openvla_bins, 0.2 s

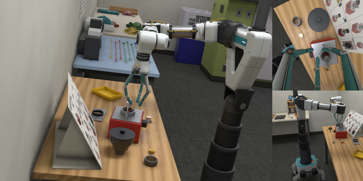R 0 53 1573, -14 93 33, -67 -33 66, 35, tips 0 -24 199, 20 12 199, -21 12 199. Base. Camera 772, 14 -93 -33

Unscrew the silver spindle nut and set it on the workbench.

117 122 148 126 143 134 52 128 128 128 128 128 128 128 128 128 128 128 128
